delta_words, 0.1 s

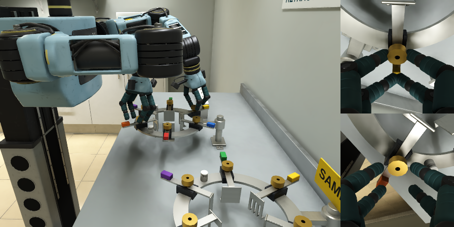R -113 318 725, -12 97 -21, 87 0 -50, 34, tips 19 -25 131, 19 25 131, -19 25 131, -19 -25 131. L 105 322 852, 21 97 12, -49 0 87, 18, tips 19 17 129, 19 -17 130, -19 -5 126, -19 4 126. Base. Camera 452, 0 39 92, 100 0 0

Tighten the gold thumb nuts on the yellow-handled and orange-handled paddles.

R right 10 near 2 ccw 37 close 1t500500500i500500500m500500500r500500500 L up 1 near 1 tipaway 0 close 15t499469482i504546461m500533471r500467471 B500500500
